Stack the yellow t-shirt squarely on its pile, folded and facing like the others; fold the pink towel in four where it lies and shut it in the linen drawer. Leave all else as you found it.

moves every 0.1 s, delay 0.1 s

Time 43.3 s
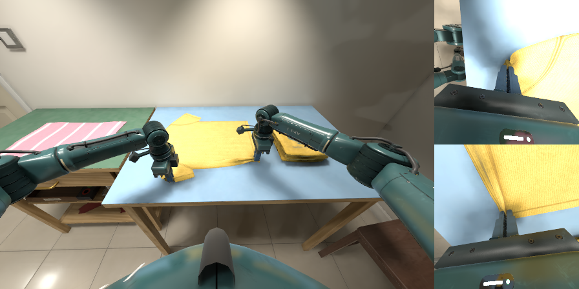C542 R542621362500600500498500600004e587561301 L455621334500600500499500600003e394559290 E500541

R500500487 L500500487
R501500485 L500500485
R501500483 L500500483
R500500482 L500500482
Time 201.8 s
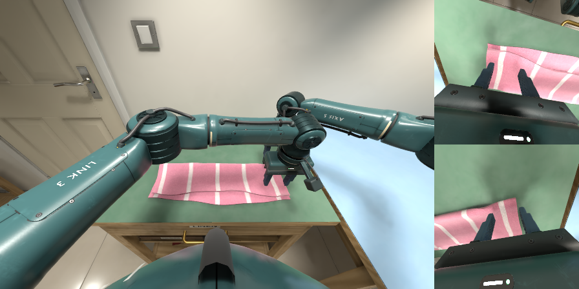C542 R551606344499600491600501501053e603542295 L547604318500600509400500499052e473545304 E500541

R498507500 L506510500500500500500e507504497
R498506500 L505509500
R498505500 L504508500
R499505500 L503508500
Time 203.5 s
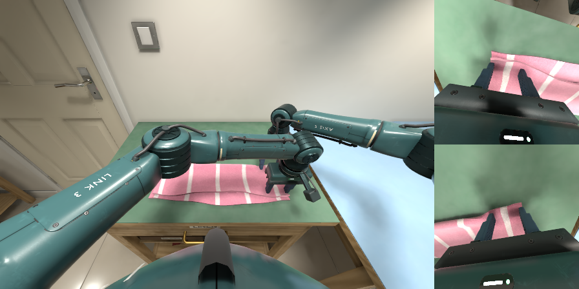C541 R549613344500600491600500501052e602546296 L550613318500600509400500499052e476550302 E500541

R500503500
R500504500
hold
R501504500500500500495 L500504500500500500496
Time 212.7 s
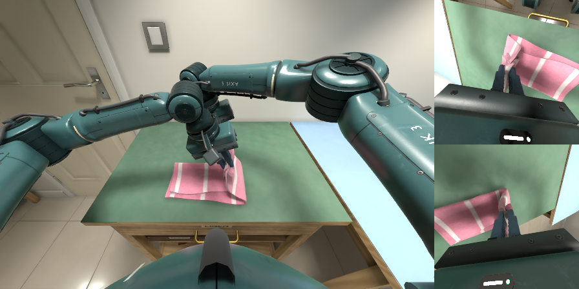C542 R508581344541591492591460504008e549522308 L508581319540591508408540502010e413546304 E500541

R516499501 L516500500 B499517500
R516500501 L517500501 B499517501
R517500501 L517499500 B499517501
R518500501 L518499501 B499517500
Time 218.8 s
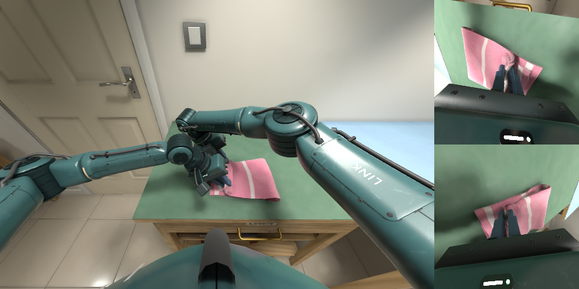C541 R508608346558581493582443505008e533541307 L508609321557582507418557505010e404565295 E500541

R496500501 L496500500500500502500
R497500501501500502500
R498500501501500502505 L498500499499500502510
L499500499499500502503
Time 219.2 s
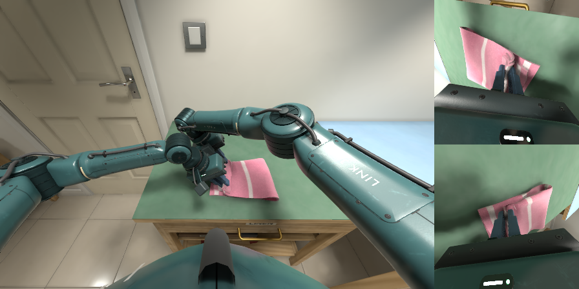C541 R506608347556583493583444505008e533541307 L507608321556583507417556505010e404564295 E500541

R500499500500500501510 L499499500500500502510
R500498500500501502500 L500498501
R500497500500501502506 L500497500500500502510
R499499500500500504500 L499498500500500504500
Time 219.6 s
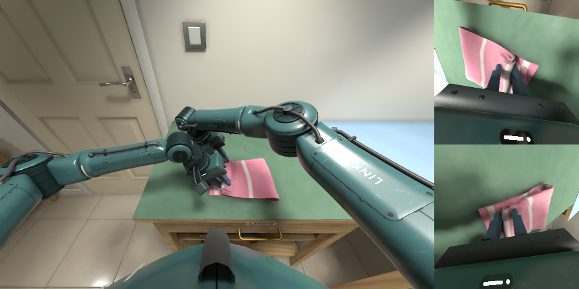C542 R506608347554584493584446505023e534540307 L506608321554584507416554504023e404563296 E500541

R497500500500500506500 L497500500500499506500
R494501500500501509500 L494501501500499508500
R492501500500501510500 L492502501500499510500
R490501500500501511500 L490502500500499512500
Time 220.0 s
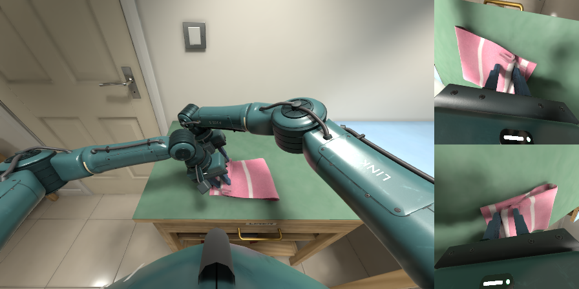C542 R504608347545589493589455504028e539539309 L504608321546589508411545504028e407560298 E500541

R489502501500501512500 L489502499500499512500
R488502500500501512500 L488501500500499512500
R489502500500501512500 L489502500500499512500
R489501500500501513500 L489501500500499512500
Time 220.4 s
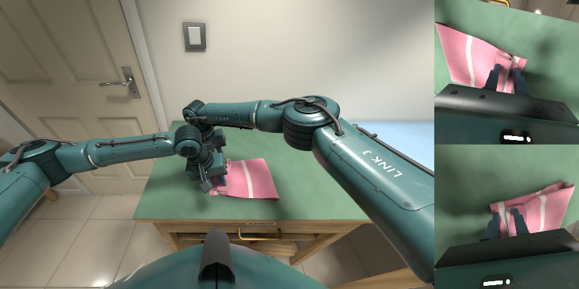C542 R501609347532594492595468503028e543539310 L500609321532594508405532503028e409558300 E500541

R489501500500501513500 L488501500500499512500e509487507
R487500500500501512500 L487501500500499512500
R484500500500501511500 L485500500500499511500
R482500500500501510500 L482499500500499510500
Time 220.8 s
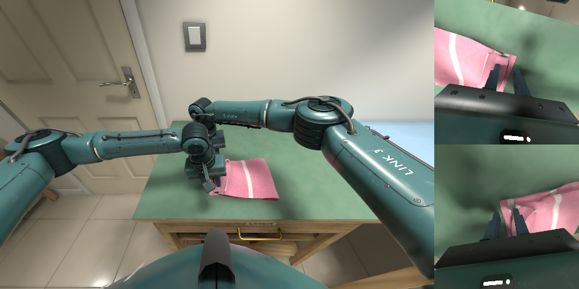C542 R495609347514599492599486501028e549539310 L495609321515599508401515501028e413553303 E500541

R481499500499501509500 L481498500500499509500
R485497501500501507500 L485498500500499507500
R491495501500500504503 L491496500500499505503
R495491501500500502500 L495492500
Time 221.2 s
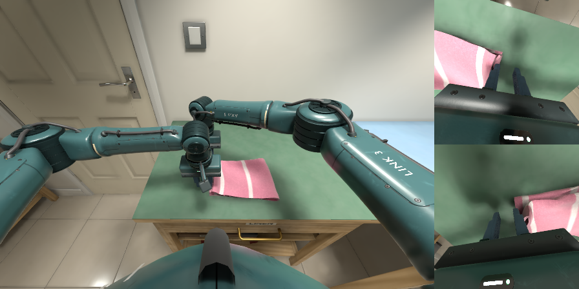C542 R488608347502600491600498500028e549540310 L488608321502600509400502500028e413550304 E500541

R497488502 L497487500
R498484503 L498484500
R499482503 L499482500
R500481503 L500482500
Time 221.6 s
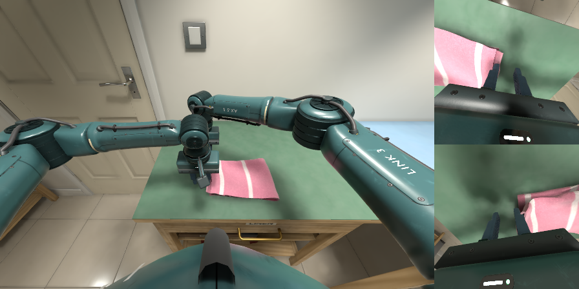C542 R487603348500600491600500500031e548537310 L487603321500600509400500499031e412547304 E500541

R500483503 L500483500
R500490502 L500489500
L500496500
R500500500
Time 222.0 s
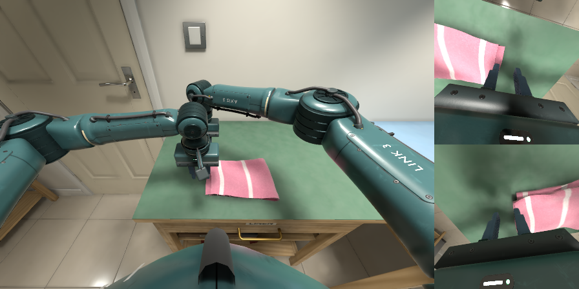C541 R487597349500600491600500500031e548535310 L487597321500600509400500499031e412545304 E500541

hold
R501499500500500500503 L499500499
R507498500 L495498496499502500500
R515497499501500500500 L490495492498504501500
R521497499 L486494490498505501500
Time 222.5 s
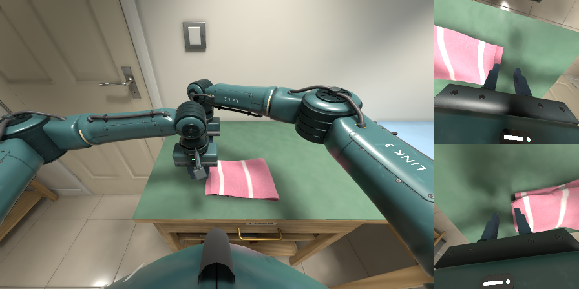C542 R489596349500600491600500500034e549535310 L485596320500600508400500501031e412544304 E500541

R523497498501500500500 L485493488498505500500
R524498498 L484493488498505500500
R526497497501500500504 L484492488498505500500
R529497497 L484493487497506501500
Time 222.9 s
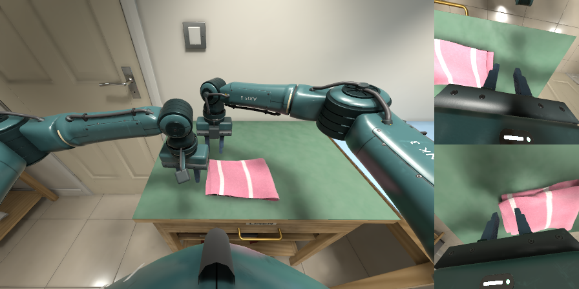C542 R500595348500600493600500500037e562533310 L478593315500600505400500509031e404543300 E500541

R530498496501500500503 L485493487497506501500
R530499496 L486493487497507501500e486494492
R532500495501500500500 L487493488497507500500e488494492
R534500493 L489494489498510500500e490494493
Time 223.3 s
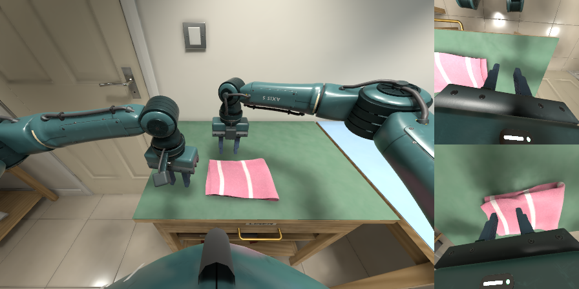C542 R511595346500600494600500500040e572532309 L473591310500600501402500518031e400542297 E500541

R536501490502500499503e535496488 L490495490499513500500e490497493
R539501486e538496485 L490494490499515501500
R540502483502500500500e540497482 L491494490500516501500
R541504481e540498479 L491496491500516500500
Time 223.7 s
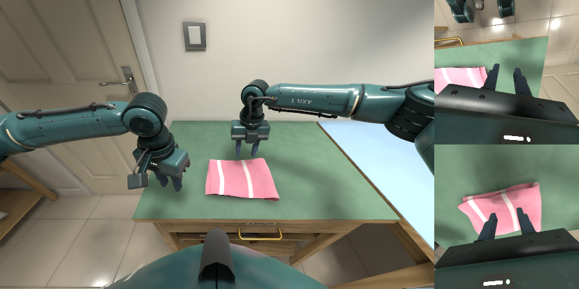C541 R526595342500600497600500500043e587530304 L469588306500600500407500536031e395540294 E500541

R538504481501500500503e537501478 L492496491500516500500
R531504482501500500500e530502480 L493496492500515500500
R524506485501500500500 L494496492500515501500
R516506491 L494497493500515501500
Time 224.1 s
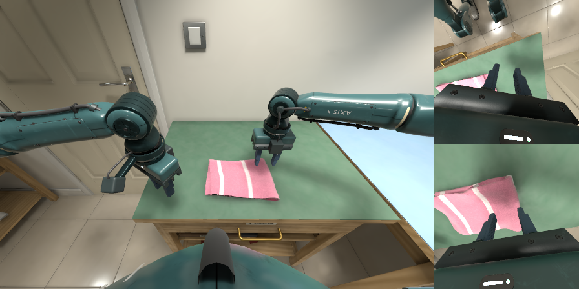C541 R542597333499600500600501500046e605530294 L465586302500600500419500559031e391539291 E500541

R510507494501500499500 L495497494500514500500
R505510496 L497498496500512500500
R503512498 L498498496499512500500
R502512499 L499499496499511500500
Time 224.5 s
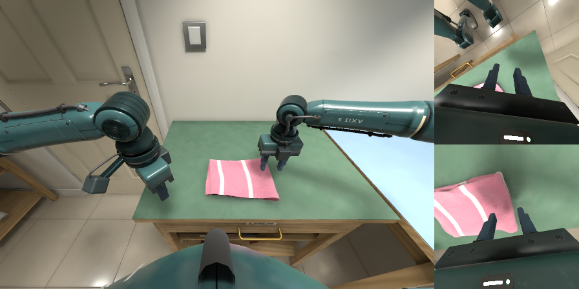C541 R545600332500600501600500500046e607531292 L464585300500600500430500572031e390539290 E500541

R501511500 L499499497500509500500
R500507499 L499499498500505500500
R500503500 L500500500500502500500
L500500500
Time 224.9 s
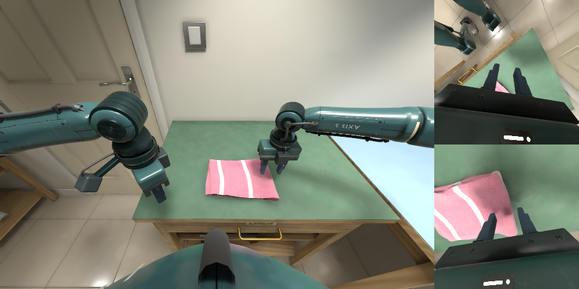C541 R545604331500600500600500500046e607533292 L463584299500600500438500579031e389539289 E500541

hold
R500501500
R499503500
R499506500
R499509500
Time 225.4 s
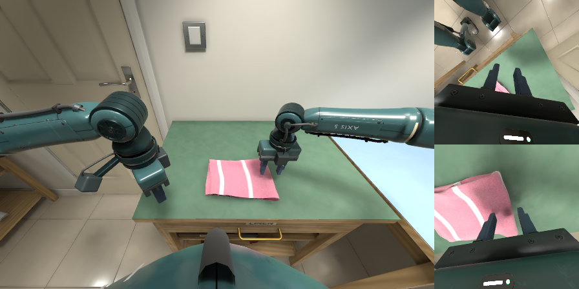C542 R545605331500600500600500500046e607534292 L463584299500600500438500579031e389539289 E500541

R498510500499500501500
R498510500
R498508500
hold
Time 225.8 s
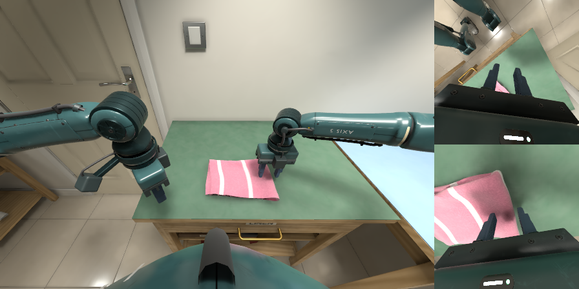C542 R544609331499600500600501500046e607536293 L463584299500600500438500579031e389539289 E500541

R500502500
hold
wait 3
R500501500
R500503500
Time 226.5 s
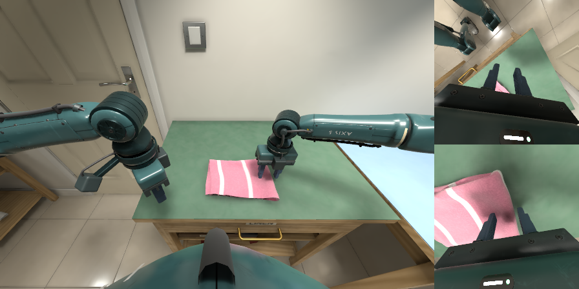C542 R544610331499600500600501500046e606536293 L463584299500600500438500579031e389539289 E500541

R500505500
R500505500
R500504500
R500504500500500500496
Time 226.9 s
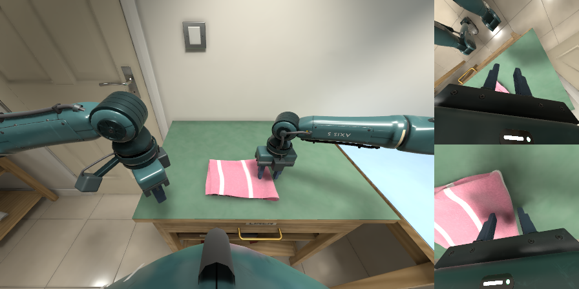C542 R544611331499600500600501500046e606537293 L463584299500600500438500579031e389539289 E500541

R500504500
R501503500500500499496
R501503500
R501503500500500499494
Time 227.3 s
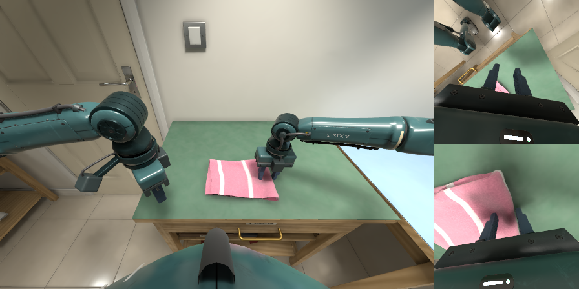C541 R544612332499600500600501500038e606537293 L463584299500600500438500579031e389539289 E500541

hold
R502504500
hold
R503503499500500499496
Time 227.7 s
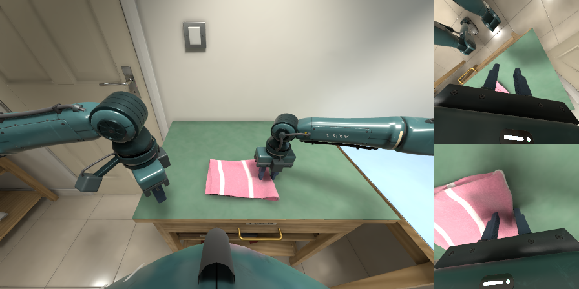C541 R544612332499600500600501500033e606538293 L463584299500600500438500579031e389539289 E500541

R503503499
R503504500499500499495
hold
R502504499499500499495
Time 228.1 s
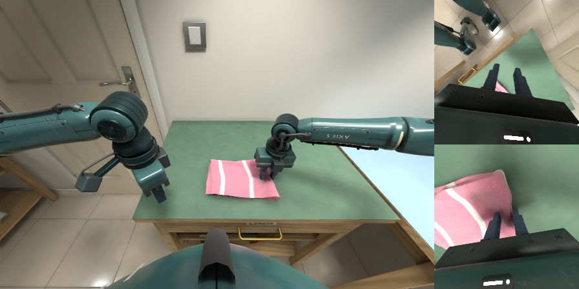C541 R544612332499600500600501501026e606538293 L463584299500600500438500579031e389539289 E500541

hold
R502504499500500499495
hold
R502504499500500499492
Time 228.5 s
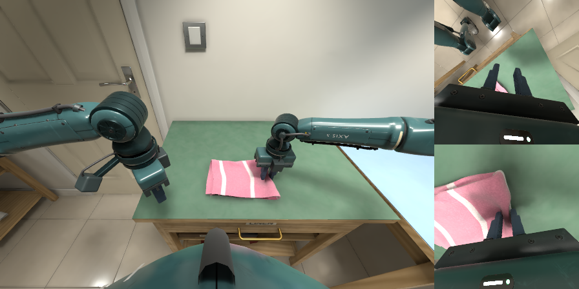C541 R544612332499600500600501501018e606538293 L463584299500600500438500579031e389539289 E500541

hold
hold
hold
R500504499499500500493
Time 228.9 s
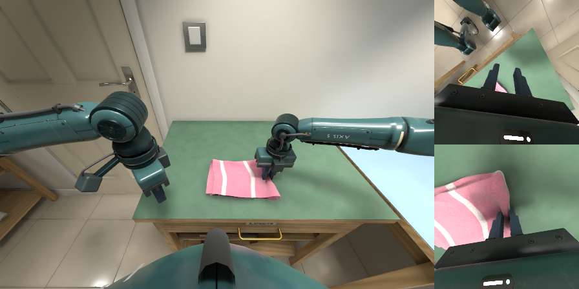C541 R544612332499600501600501501013e606538293 L463584299500600500438500579031e389539289 E500541

R500504499499500500493
R500504499499500500495
R500504499499500500495
R499504499499500500495
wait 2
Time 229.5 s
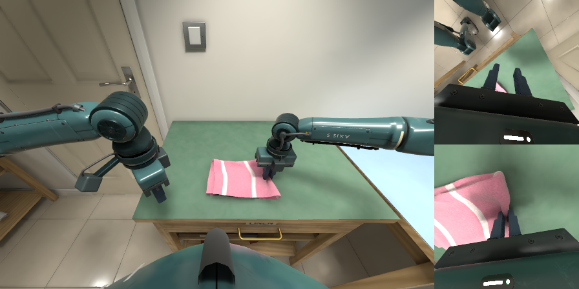C541 R544612332500600500600501500009e606538293 L463584299500600500438500579031e389539289 E500541

R499504499500500500500
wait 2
R499503499
hold
R499501499
R498499499499500500500
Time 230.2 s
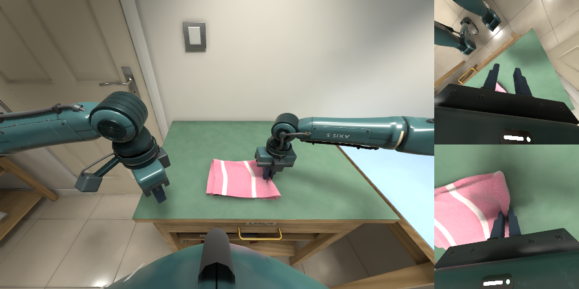C541 R544612332500600500600500500009e606537293 L463584299500600500438500579031e389539289 E500541

R498497499
R498495499
R497492499
R495488500
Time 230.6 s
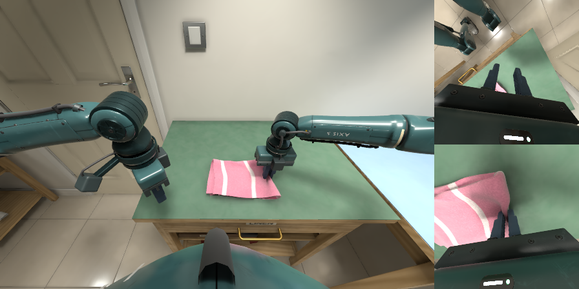C542 R544610331500600500600500500009e606536293 L463584299500600500438500579031e389539289 E500541

R491483500
R487479500
R482474500
R480470500
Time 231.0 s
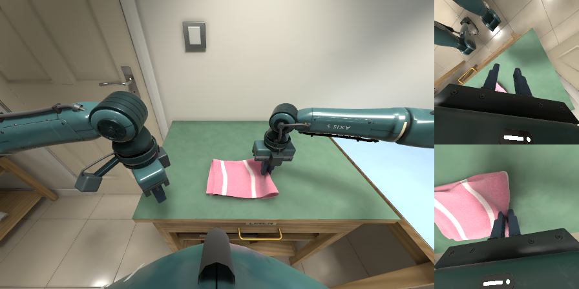C542 R539602331500600500600500500009e603533295 L463584299500600500438500579031e389539289 E500541

R478467501
R479465501
R482466500
R486467499
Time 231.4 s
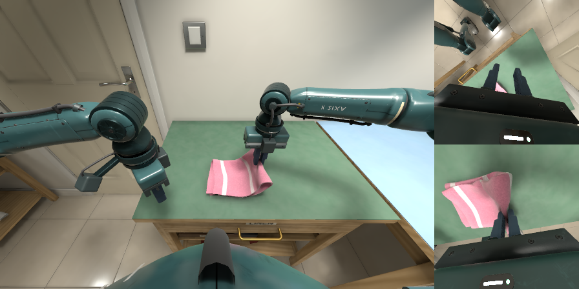C542 R532590332500600500600500500009e599528298 L463584299500600500438500579031e389539289 E500541

R489469499e490482502
R492470499
R493470499
R494471499
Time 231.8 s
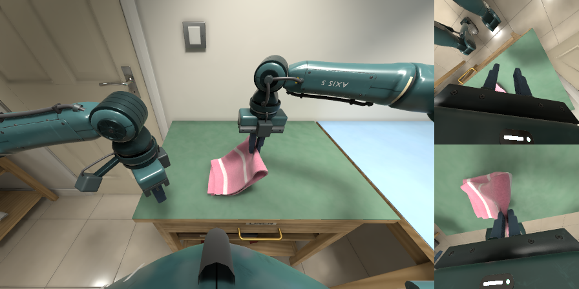C542 R527577331500600500600500500009e595521299 L463584299500600500438500579031e389539289 E500541

R495472498
R495473497
R496474497
R497475497
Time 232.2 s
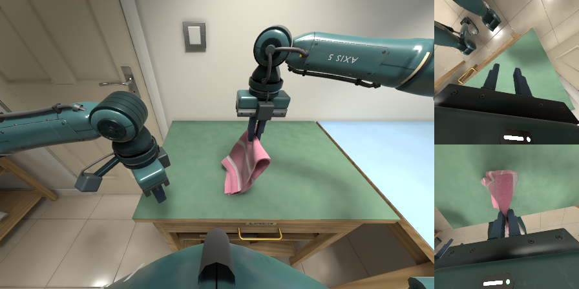C542 R524564330500600500600500500009e592515298 L463584299500600500438500579031e389539289 E500541

R498477497
R498479497
R499480498
R499482498
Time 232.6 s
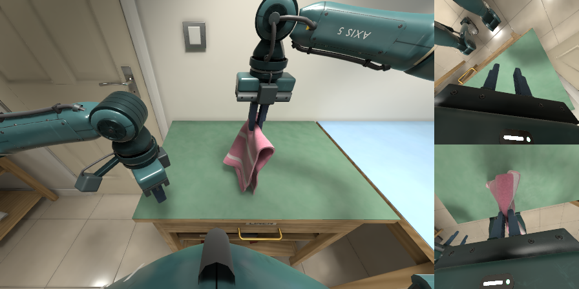C542 R523554329500600500600500500009e590511297 L463584299500600500438500579031e389539289 E500541

R500489498
hold
hold
hold
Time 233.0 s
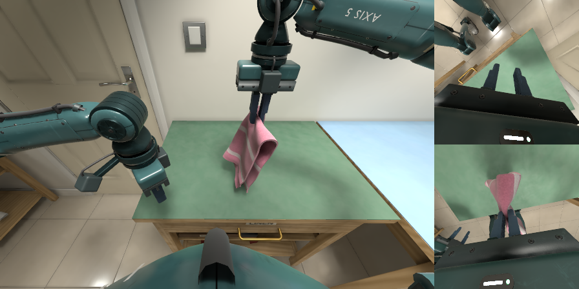C542 R523550329500600500600500500009e590510297 L463584299500600500438500579031e389539289 E500541

hold
hold
hold
hold
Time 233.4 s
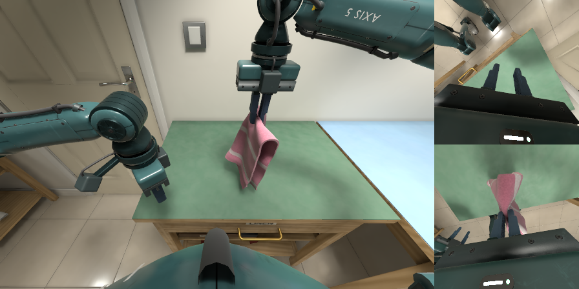C542 R523550329500600500600500500009e590510297 L463584299500600500438500579031e389539289 E500541

hold
hold
hold
hold
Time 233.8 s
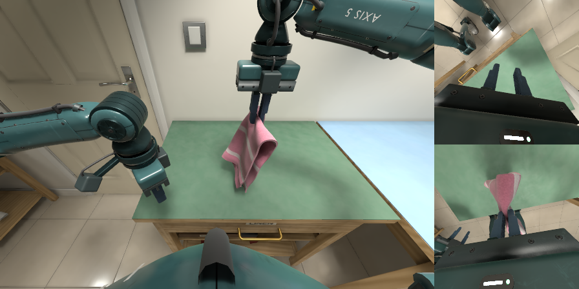C542 R523550329500600500600500500009e590510297 L463584299500600500438500579031e389539289 E500541

hold
hold
hold
hold
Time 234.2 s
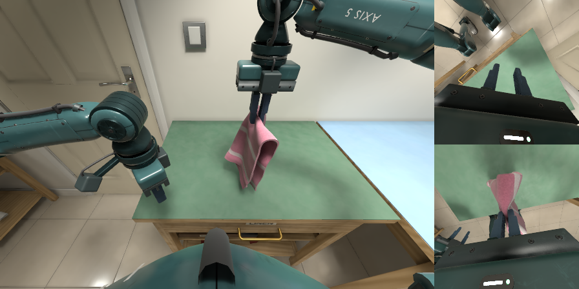C542 R523550329500600500600500500009e590510297 L463584299500600500438500579031e389539289 E500541

hold
hold
B496497500
B487492500
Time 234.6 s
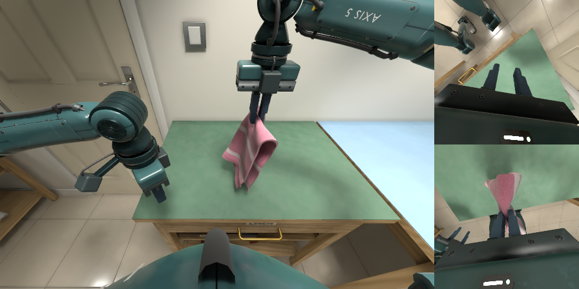C542 R523550329500600500600500500009e590510297 L463584299500600500438500579031e389539289 E500541

B477486500
B468480500
B459474500
B452470500
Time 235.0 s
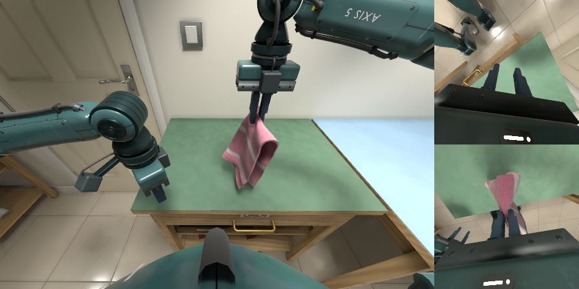C542 R523550329500600499600500500009e592510295 L463584299500600500438500579031e391539287 E500541

B447466499
B444464499
B442463500
B443464500
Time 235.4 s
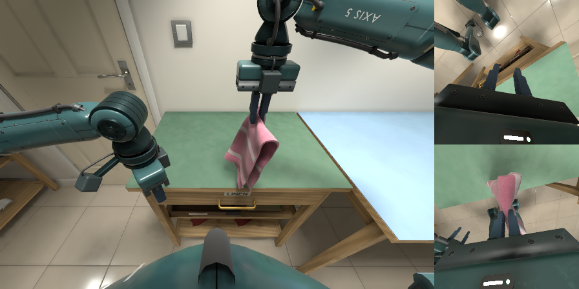C542 R523550329500600499600500500009e590510297 L463584299500600500438500579031e389539289 E500541

L500500500 B445466500
R499500501 B449468500
B455471500
B461475500
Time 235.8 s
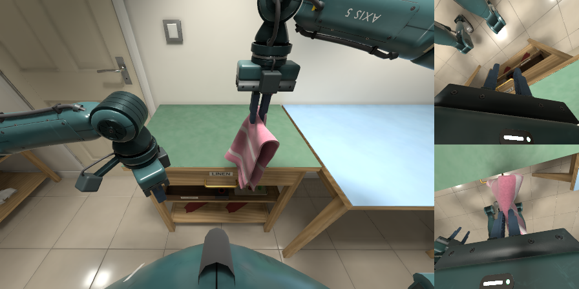C541 R523550329500600500600500500009e591510295 L463584299500600500438500579031e391539287 E500541

B469481500
B479487500
B490494500
hold
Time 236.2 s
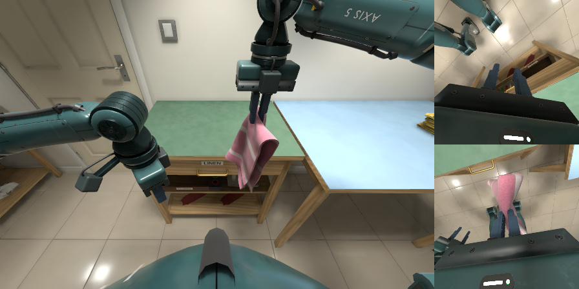C541 R523550329500600500600500500009e590510297 L463584299500600500438500579031e389539290 E500541

hold
hold
hold
hold
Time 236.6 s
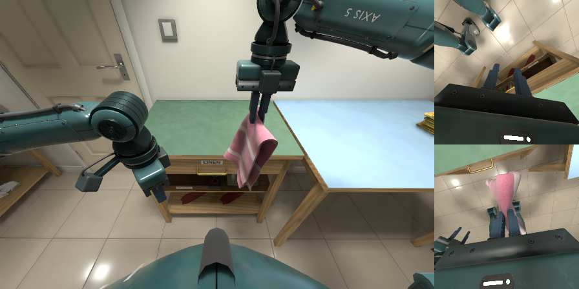C542 R523550329500600499600500500009e590510297 L463584299500600500438500579031e389539289 E500541

hold
hold
hold
hold
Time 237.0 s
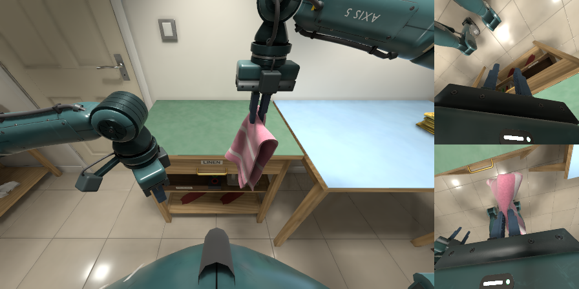C542 R523550329500600500600500500009e590510297 L463584299500600500438500579031e389539289 E500541

hold
hold
hold
hold
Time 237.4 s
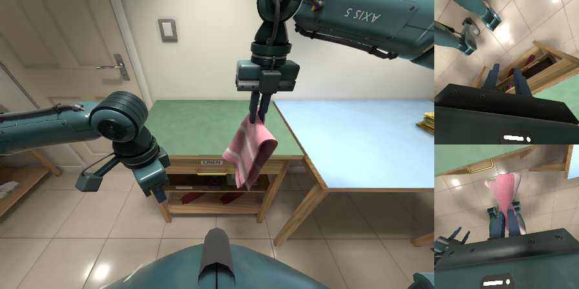C542 R523550329500600500600500500009e590510297 L463584299500600500438500579031e389539289 E500541

hold
hold
hold
hold
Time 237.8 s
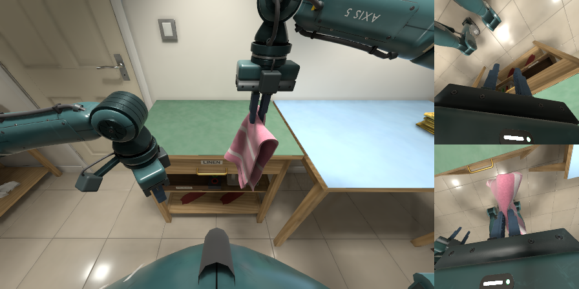C542 R523550329500600500600500500009e590510297 L463584299500600500438500579031e389539289 E500541

hold
hold
hold
hold
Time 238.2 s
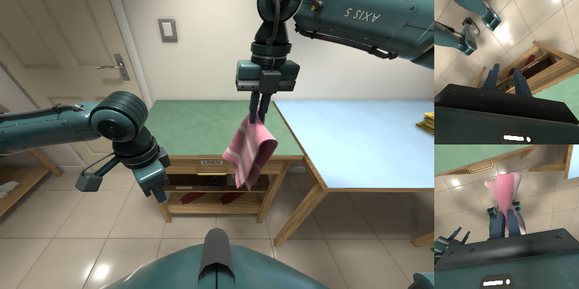C542 R523550329500600500600500500009e590510297 L463584299500600500438500579031e389539289 E500541

hold
hold
hold
hold
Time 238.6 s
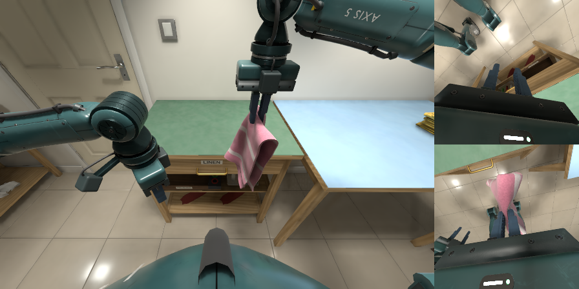C542 R523550329500600500600500500009e590510297 L463584299500600500438500579031e389539289 E500541

hold
hold
hold
hold
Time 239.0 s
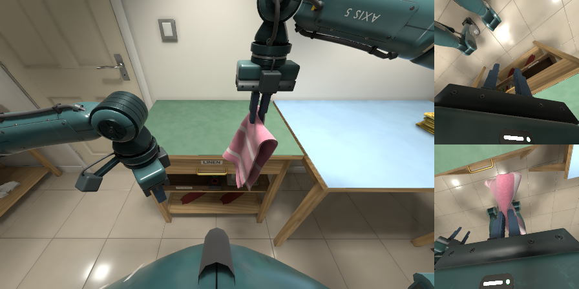C542 R523550329500600500600500500009e590510297 L463584299500600500438500579031e389539289 E500541

hold
hold
hold
hold
